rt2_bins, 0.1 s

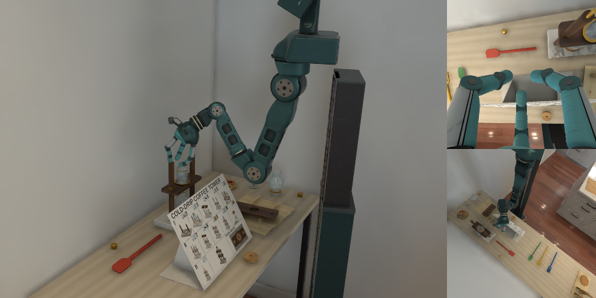R 481 -28 384, 38 -3 -93, -77 -56 -30, 32, tips 0 -24 153, 21 12 152, -21 12 153. Base. Camera 69 1690 1094, 13 -93 -35, -99 -15 3

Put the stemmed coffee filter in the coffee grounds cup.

0 128 127 128 128 128 128 199 128 128 128 128 128 128 128 128 128 116 128 121
